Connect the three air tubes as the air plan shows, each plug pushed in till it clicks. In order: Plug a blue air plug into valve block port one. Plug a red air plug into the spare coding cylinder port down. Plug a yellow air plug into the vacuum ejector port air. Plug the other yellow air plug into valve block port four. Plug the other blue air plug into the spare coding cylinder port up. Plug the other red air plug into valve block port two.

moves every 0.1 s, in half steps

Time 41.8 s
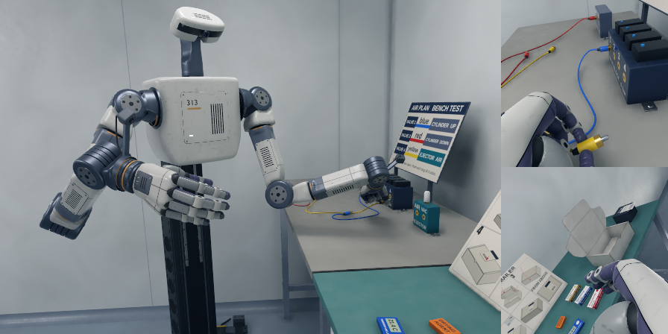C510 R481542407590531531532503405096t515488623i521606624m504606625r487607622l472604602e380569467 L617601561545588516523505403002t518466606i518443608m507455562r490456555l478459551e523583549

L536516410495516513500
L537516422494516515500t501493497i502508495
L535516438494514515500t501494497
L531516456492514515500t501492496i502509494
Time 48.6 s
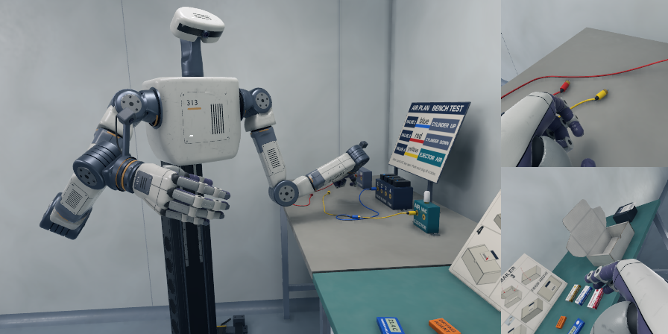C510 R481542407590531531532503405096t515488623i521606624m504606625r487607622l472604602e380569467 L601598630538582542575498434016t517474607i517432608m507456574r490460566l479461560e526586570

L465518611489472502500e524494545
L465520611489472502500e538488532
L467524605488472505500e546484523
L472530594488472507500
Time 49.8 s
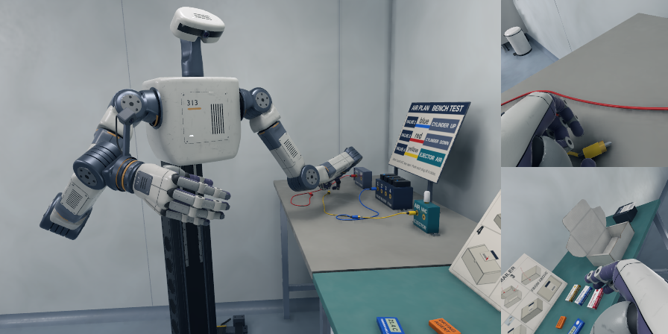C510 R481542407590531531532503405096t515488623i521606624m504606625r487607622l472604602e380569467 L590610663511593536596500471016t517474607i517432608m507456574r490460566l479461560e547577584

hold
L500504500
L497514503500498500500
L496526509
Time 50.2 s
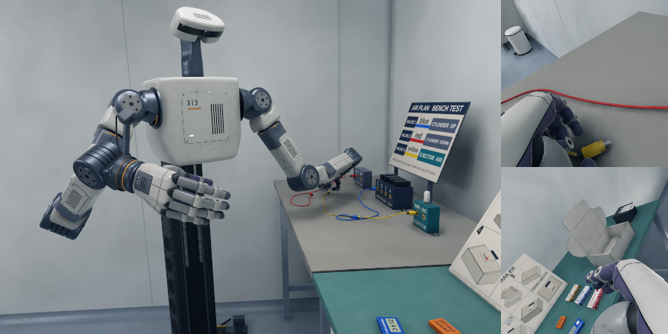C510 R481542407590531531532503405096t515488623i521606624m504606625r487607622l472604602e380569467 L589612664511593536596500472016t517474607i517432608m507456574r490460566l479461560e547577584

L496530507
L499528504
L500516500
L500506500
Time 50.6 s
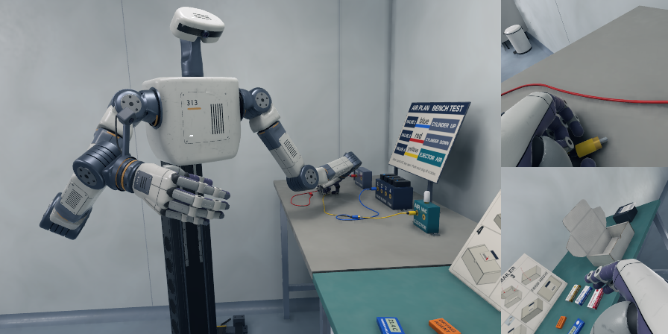C510 R481541407590531531532503405096t515488623i521606624m504606625r487607622l472604602e380569467 L589616664511593536596500472015t517474606i517432608m507456574r490460566l479461560e547577585

L498504500500498500500
Li500499500
L500504500500500500500
Lt501495500i501505500
hold
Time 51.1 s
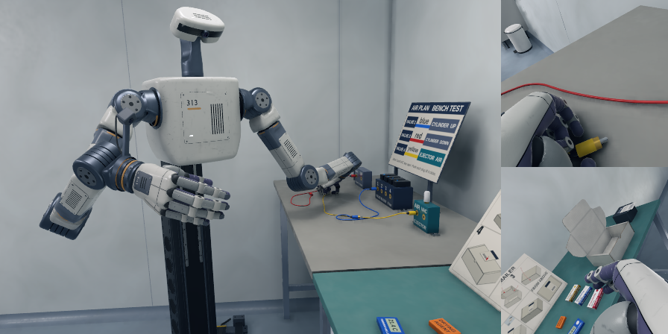C510 R481542407590531531532503405096t515488623i521606624m504606625r487607622l472604602e380569467 L589616664511593536596500472015t517474606i517432608m507456574r490460566l479461560e547577585

L498502500
Li500505500
L500504502i500505500
Lt499498500i500505500
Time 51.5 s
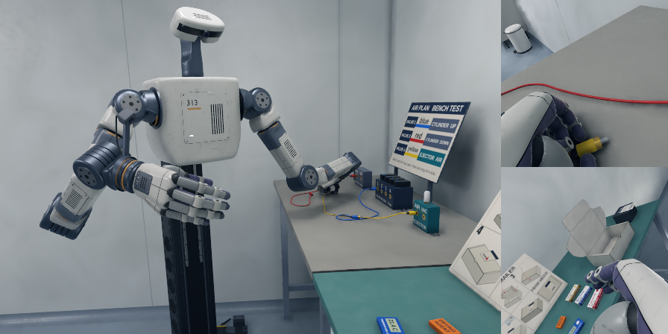C510 R481542407590531531532503405096t515488623i521606624m504606625r487607622l472604602e380569467 L589616664511593536596500472007t518470606i518438608m507456574r490460566l479461560e546577585

Lt499497500i500505500
Lt499496500i500505500
Lt500499500i500501500
Lt500496498i501503498m500500499r500500498l500499499
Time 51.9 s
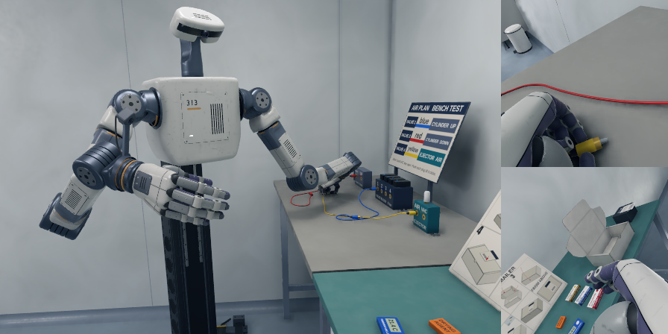C510 R481542407590531531532503405096t515488623i521606624m504606625r487607622l472604602e380569467 L589616665511593536596500472004t518468607i518443608m507456574r490460566l479461560e546577585

Lt501493496i502507495m500500497r500500497l501500497
Lt501492496i502508495
L500498498t501489494i502512493m500500497r500500497l501499497
L500488498502504499500t501488494i502513493m500500497r500500497l501499497
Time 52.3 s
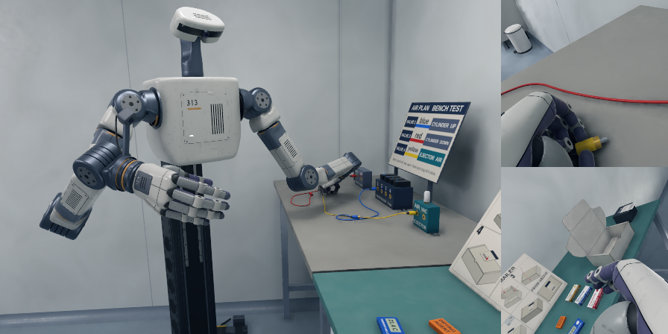C510 R481542407590531531532503405096t515488623i521606624m504606625r487607622l472604602e380569467 L589617664511593536596500472001t518466605i520443607m507456571r490460563l479461557e546577585

L502470492505510495500m500500497
L502454484511518490500t500493497i501509496m500500497r500500497l500500498
L508442467513524487500t500495498i501507497m500500497l500500498
L517442446516530485500m500500497r500499497l500500498
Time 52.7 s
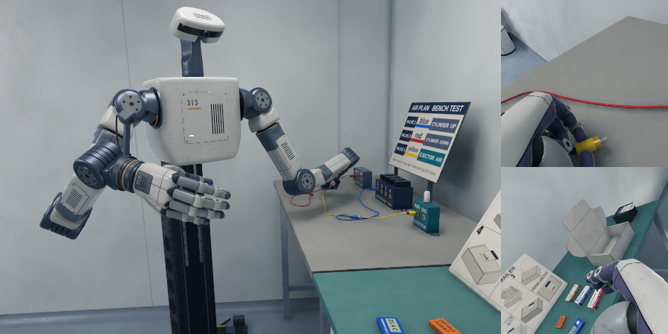C510 R481541407590531531532503405096t515488623i521606624m504606625r487607622l472604602e380569467 L590608661520589540592496462001t518466606i518443608m507456567r490460559l479460554e541581580

L525448428518534486500t501494497m500500497l500499498
L532460415517536488500t501492496i502510495m500500497
L535474412516536492500t501490495i502511494m500499498r499499499e443518456
L538484410516538493500t501489494i503512493l500499499
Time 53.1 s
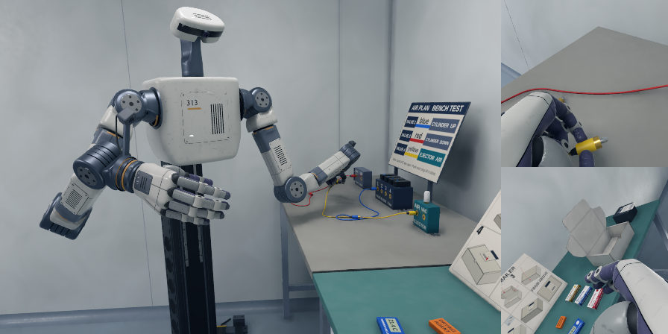C510 R481542407590531531532503405096t515488623i521606624m504606625r487607622l472604602e380569467 L597599645537582543580495440002t518466606i518443608m507456563r490459557l479459552e531585569

L537490412515540497500t501487493i503513492r500499499
L540496411512540501500t501488494i503512493r500499499
L542500411509540506500t501487493i503513492
L545504412506540510500t501492496i502509495m500499499r500499499e477504486
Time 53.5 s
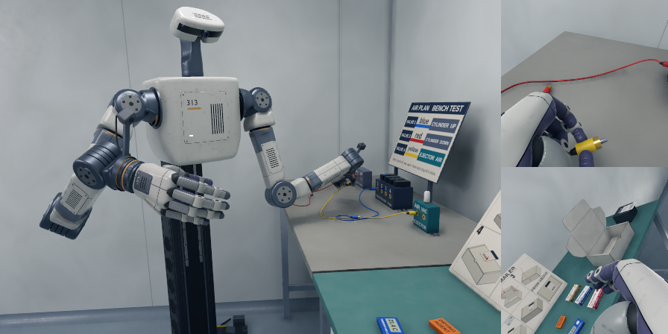C510 R481542407590531531532503405096t515488623i521606624m504606625r487607622l472604602e380569467 L605598628548579538561501421002t518466606i518443608m507455563r490458556l478458551e522586563

L547508415504540511500t501495497i502507496r500499499
L548512417501540515500t501494497
L552516420498538516500i501507496
L555518425494538517500t500495497
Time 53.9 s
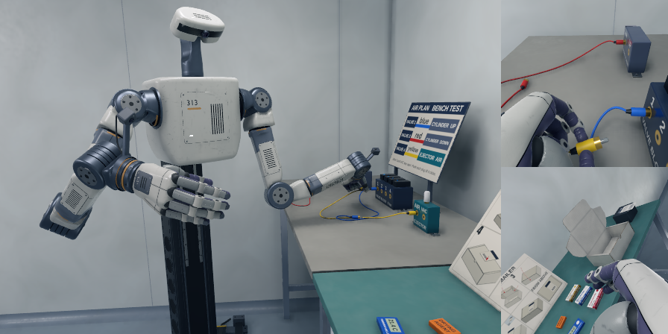C510 R481541407590531531532503405096t515488623i521606624m504606625r487607622l472604602e380569467 L615600610549583525537507407002t518466606i519443608m507454562r490457556l478458551e522586560

L554520437491536519500
L550520454489536520500
L541518473487530520500t501493497i502509495
L532514487488524516500t501491496i502510494e529494517
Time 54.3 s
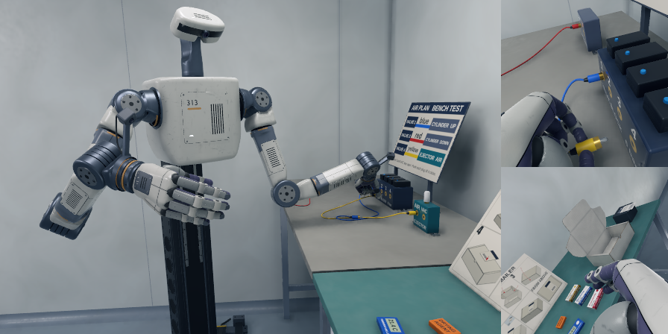C510 R481542407590531531532503405096t515488623i521606624m504606625r487607622l472604602e380569467 L623604600543590511515505401003t518466606i518443608m507454562r490457556l478458551e528584560

L520508494491516510500t501490495i502512493
L509504498t500494497i501508496
Li501507496
hold
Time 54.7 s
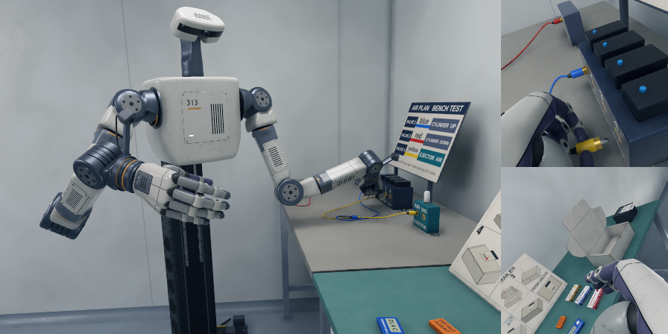C510 R481541407590531531532503405096t515488623i521606624m504606625r487607622l472604602e380569467 L627606599537593502506500400002t518466606i519443608m507454562r490457556l478458551e530584562

hold
hold
hold
L500502502
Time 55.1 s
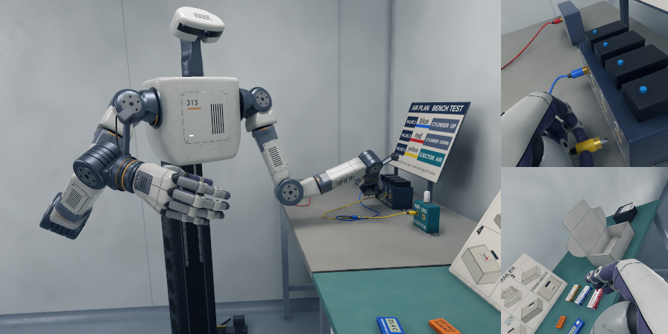C510 R481542407590531531532503405096t515488623i521606624m504606625r487607622l472604602e380569467 L627606599537593502506500400003t518466606i519443608m507454562r490457556l478458551e530584562

hold
hold
hold
L508498500500496500500
L515496497500494500500
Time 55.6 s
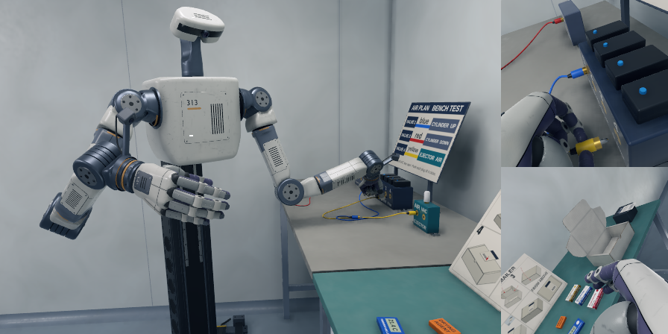C510 R481541407590531531532503405096t515488623i521606624m504606625r487607622l472604602e380569467 L627606599537593503507500400003t518466606i519443608m507454562r490457556l478458551e531584562

L519496498
L517498498500498500500
L515498499
L509500498t502495498
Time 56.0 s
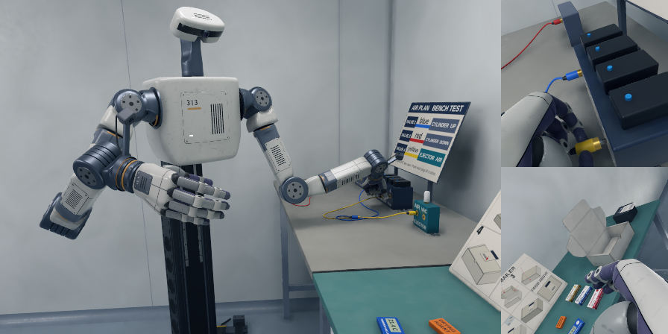C510 R481541407590531531532503405096t515488623i521606624m504606625r487607622l472604602e380569467 L630605599537593504509500400002t517466606i519443608m507454562r490457556l478458551e534582561

L506500499t502494497i501508495
Lt502492496i501510494
Lt502490495i502511494
Lt503489494i503512493
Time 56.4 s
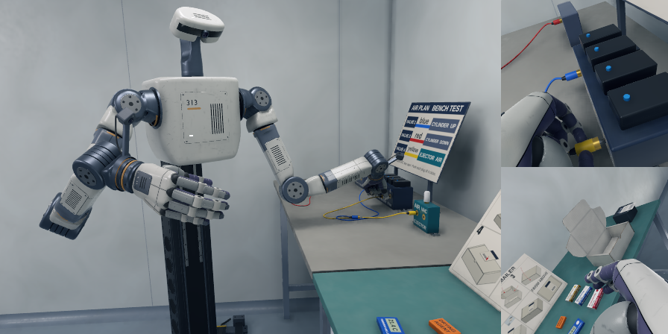C510 R480542407590531531532503405096t515488623i521606624m504606625r487607622l472604602e380569467 L631606599537593504509500400002t517466606i519443607m507454562r490457556l478458551e535582561

Lt503487493i503513492
L506500499t503481489i504518487m500501501
L513500499t504480488i505519486
L517500498t504479488i505520487
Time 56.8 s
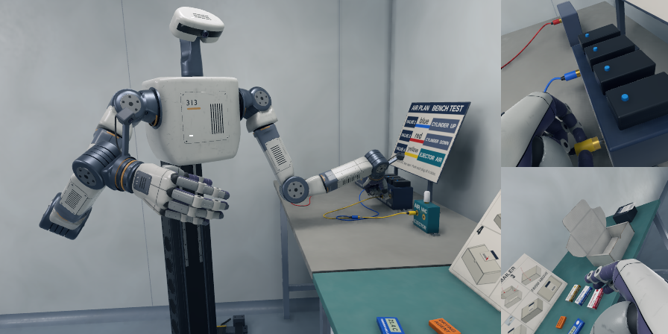C510 R480541407590531531532503405096t515488623i521606624m504606625r487607622l472604602e380569467 L631606598537593504509500400001t517465606i519443607m507455563r490457556l478458551e535582561

L521500499
L523498497
L525498498
L525500498
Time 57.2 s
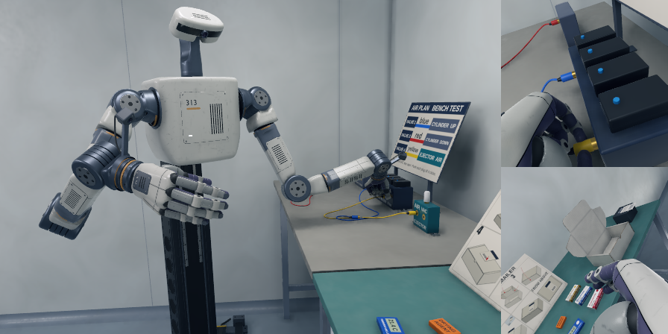C510 R480541407590531531532503405096t515488623i521606624m504606625r487607622l472604602e380569467 L633606598537593504509500400001t516465606i518443608m507455563r490457556l478458551e537581561

L523500497t504480487i505521486
L515500497
L502500500
L495500503
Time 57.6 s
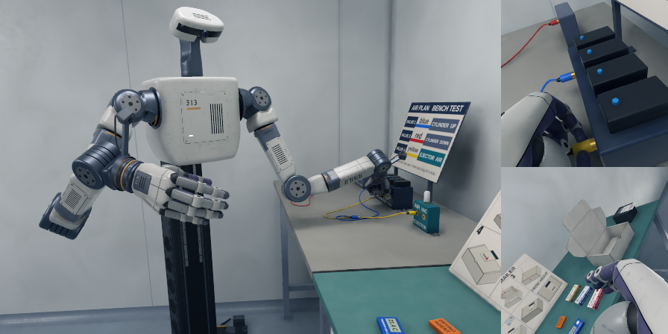C510 R480541407590531531532503405096t515488623i521606624m504606625r487607622l472604602e380569467 L633605599538593503509500400001t515465606i518443608m507455563r490457556l478458551e537581561

hold
L498500501
Lt504483490i504517489m500499499
Lt503487493i503513492m500499498r499499499l500499499
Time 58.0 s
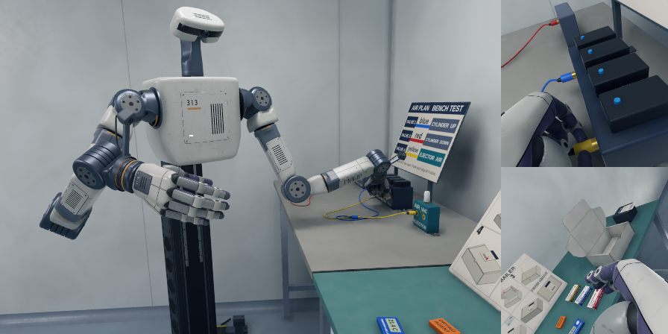C510 R481542407590531531532503405096t515488623i521606624m504606625r487607622l472604602e380569467 L633605599537593503509500400001t516465606i518443608m507455563r490457556l478458551e536581561

Lt502492496i502509496m500500499r500499499
L500500500t501497499i501503499m500501500l500501500
Lt500501500i500499500m500501501r500501501l500501501
L502500500t500503500i499497499m500500501
Lt500505500i499496499m500500501
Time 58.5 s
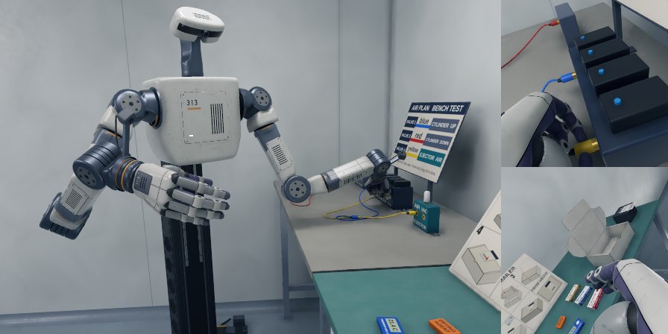C510 R481542407590531531532503405096t515488623i521606624m504606625r487607622l472604602e380569467 L633605599537593504509500400005t516468606i518441608m507455563r490458556l478458551e536581561

Lt500511501i498488499m500501505r500501504l501501504
Lt501510501i499490500m500501506l501501503
Lt501504500i499494500m499500507r500502507l501502505
Lt501499499m499500506r500501505l500500503
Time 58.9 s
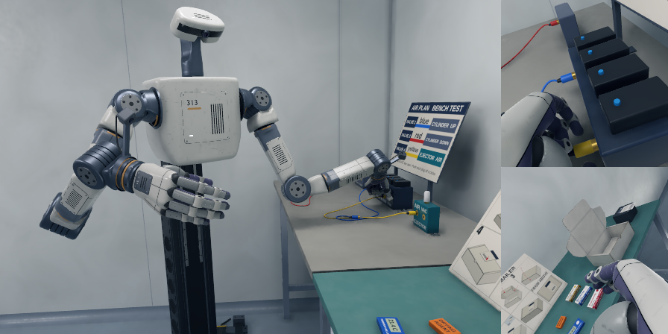C510 R481542407590531531532503405096t515488623i521606624m504606625r487607622l472604602e380569467 L633605599537593504509500400019t517477607i517431608m506456569r490459562l478460555e537581562

L498492500m500500505r500500504l500500503
L496480499501500496500r500500502l500500502
L486462499502500490500t500499500m500500502r500500502
L471448499502500484500l500500501
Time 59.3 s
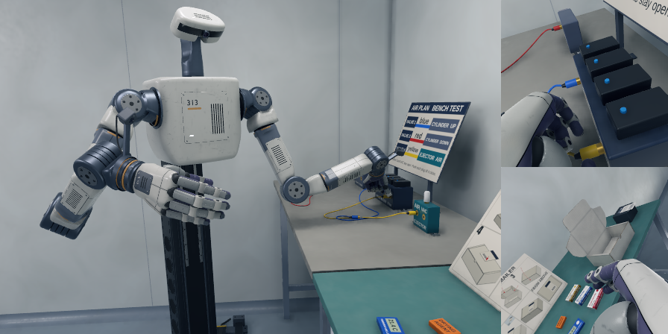C510 R481542407590531531532503405096t515488623i521606624m504606625r487607622l472604602e380569467 L631600599541591504509501400016t517475606i517431608m506456574r490460565l478460558e535582561

L453444499501500480500l501500501
L441448498501500480500r500500501
L433456498503500480500e428520499
L428460499503500480500l500501501e421520504
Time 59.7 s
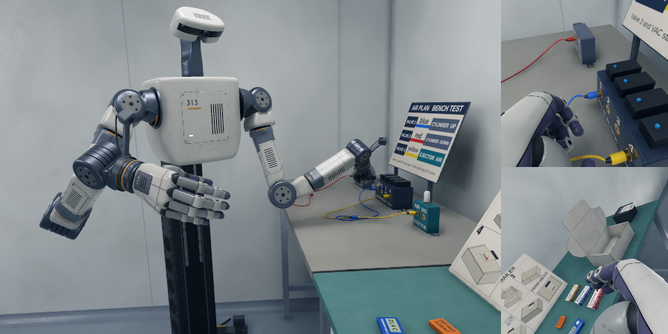C510 R481542407590531531532503405096t515488623i521606624m504606625r487607622l472604602e380569467 L620590598554584505509501400016t517475606i517431608m506456574r490460566l479460559e524585559

L424466499503500478500e412520524
L424472499501500478500e408520548
L431480498501500480500e411514561
L442486501501500480500e420508559
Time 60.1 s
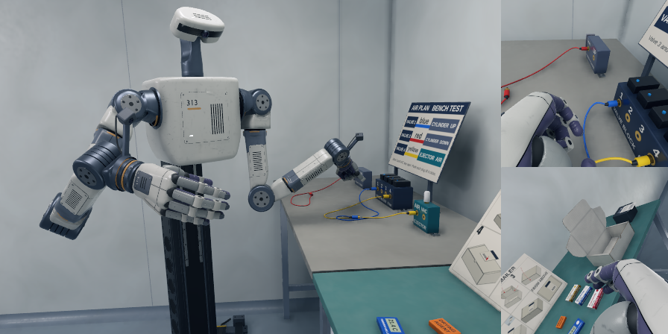C510 R481541407590531531532503405096t515488623i521606624m504606625r487607622l472604602e380569467 L606584598566575506509501400016t517475606i517431608m506456574r490460566l478461560e506589567

L465492500501500486500e448502539
L484498498e475500517
hold
hold
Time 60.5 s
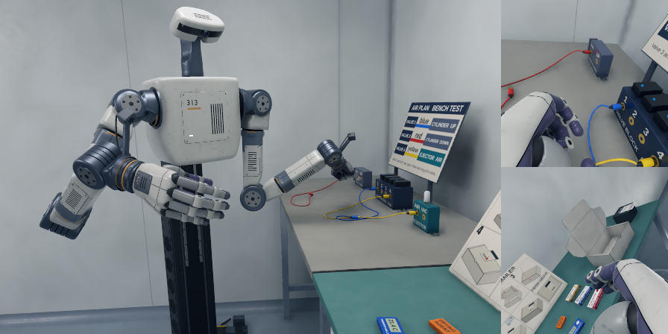C510 R481542407590531531532503405096t515488623i521606624m504606625r487607622l472604602e380569467 L603583598569572507509501400016t517475606i517431608m506456574r490460566l478461560e499589572

hold
hold
hold
B496502499
B489507496
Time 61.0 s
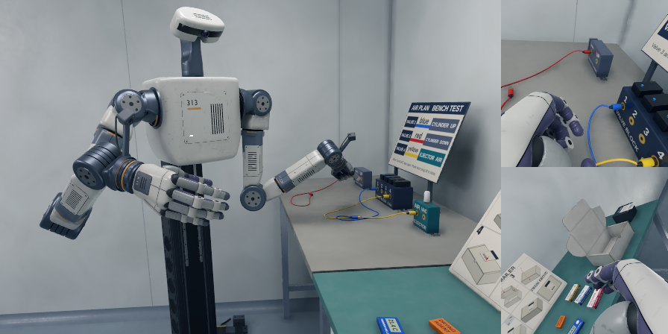C510 R480542407590531531532503405096t515488623i521606624m504606625r487607622l472604602e380569468 L603583598569572507509501400016t517475606i517431608m506456574r490460566l478461560e499589573

B480513491
B470518487
B461523485
B455527482
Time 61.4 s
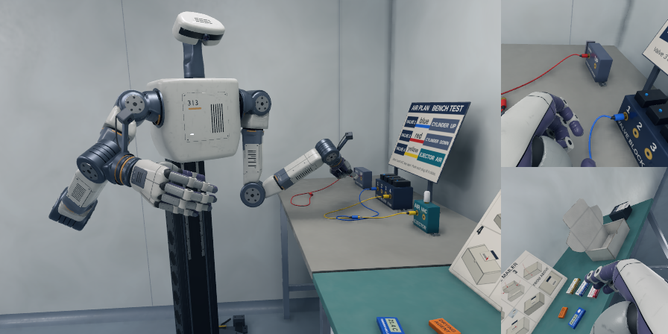C510 R475542420591531528529503404096t515488623i521606624m504606625r487607622l472604602e376569484 L604583607569572505506501400016t517475606i517431608m506456574r490460566l478461560e499589585

B449529479
B445530478
B443531478
B442530477
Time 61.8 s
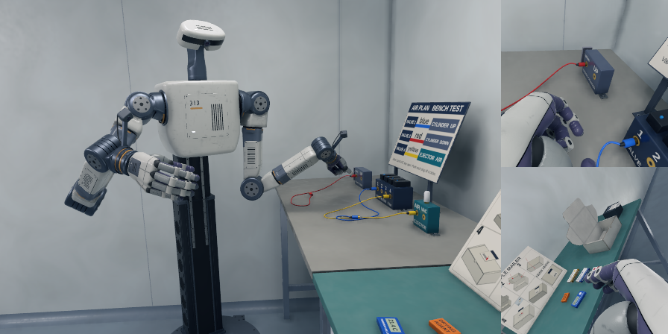C510 R463542449593531521522503402096t515488623i521606624m504606625r487607622l472604602e370569516 L605583626569572499498501400016t517475606i517431608m506456574r490460566l478461560e499589609

B441529477
B444526478
B448523480
B454520482
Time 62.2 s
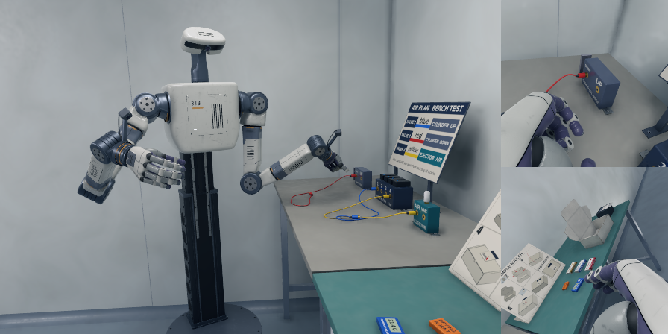C510 R452541476594531515515503401096t515488623i521606624m504606625r487607622l472604602e364569549 L605583643569572494492500400016t517475606i517431608m506456574r490460566l478461560e499589632

B461516485
B469512488
B479508492
B488504496
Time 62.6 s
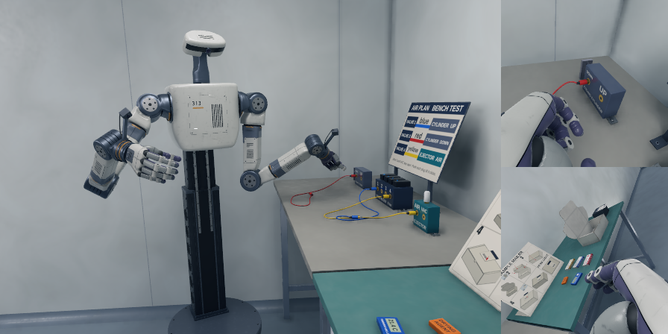C510 R446541489594531512512502401096t515488623i521606624m504606625r487607622l472604602e361569567 L605583651569572492488500401016t517475606i517431608m506456574r490460566l478461560e499589646

hold
hold
hold
hold
